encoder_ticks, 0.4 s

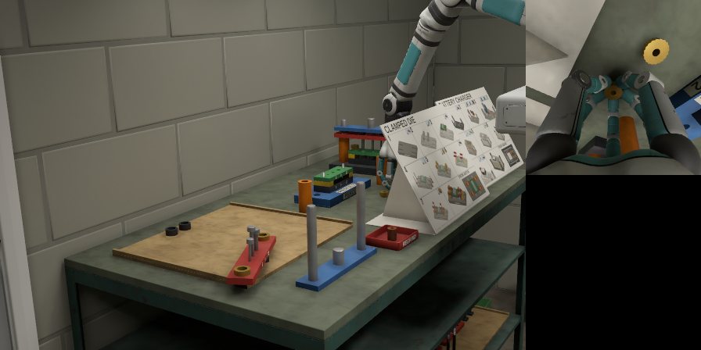R joints 25 63 85 0 32 -7, 590 -241 18, 0 0 -100, 95 -31 0, 22, tips 0 -19 146, 17 -5 145, 11 15 146, -11 15 145, -18 -6 146. Torso joints 863. Base. Camera -247 1588 544, 58 -78 -23, -81 -58 -4
2327,2770,3011,2050,2411,1973,22,0,-19,146,17,-5,145,11,15,146,-11,15,145,-18,-6,146,863,0,0,2048

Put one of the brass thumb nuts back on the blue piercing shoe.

2325,2740,3027,2046,2421,1900,7,0,-10,141,6,-2,139,3,4,139,-4,6,139,-5,-1,139,863,0,0,2048
